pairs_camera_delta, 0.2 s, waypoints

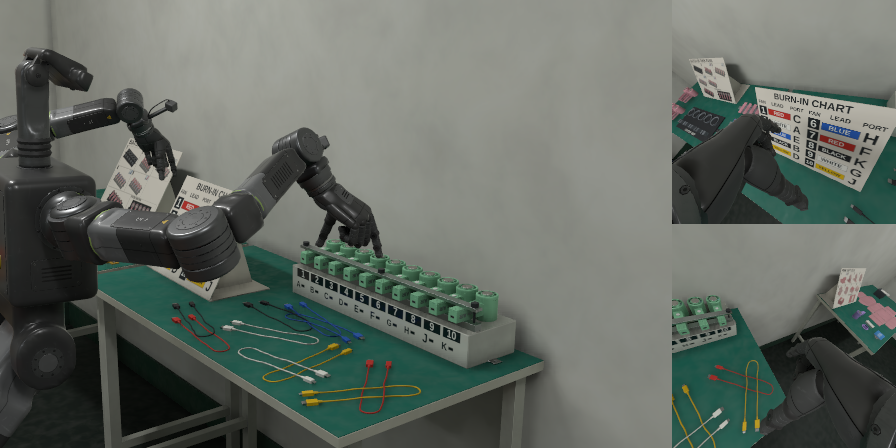R 26 44 1662, -4 86 51, 96 17 -21, 72, tips 15 -12 123, 15 105 124, 6 44 75, -10 40 66, -21 39 60. L -456 -135 2347, 25 96 11, -11 14 -98, 72, tips 15 12 123, 15 -105 124, 6 -44 75, -9 -40 67, -21 -39 60. Base. Camera 776, 1 -97 -25

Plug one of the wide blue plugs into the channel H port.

R: position x=+0 y=+0 z=+0 rotation rx=+0.0 ry=+0.1 rz=+0.0 grip=-1 thumb thumb_x=+0 thumb_y=+0 thumb_z=+0 index index_x=+0 index_y=+0 index_z=+0 middle middle_x=+0 middle_y=+0 middle_z=-1 ring ring_x=+0 ring_y=+0 ring_z=+0 little little_x=+0 little_y=+0 little_z=+0 | L: position x=+0 y=+0 z=+1 rotation rx=+0.0 ry=+0.0 rz=+0.0 thumb thumb_x=+0 thumb_y=+0 thumb_z=+0 index index_x=+0 index_y=+0 index_z=+1 middle middle_x=+0 middle_y=+0 middle_z=+0 ring ring_x=+0 ring_y=+0 ring_z=+0 little little_x=+0 little_y=+0 little_z=+0 | base forward=+37 left=+19 turn_left=+2.7
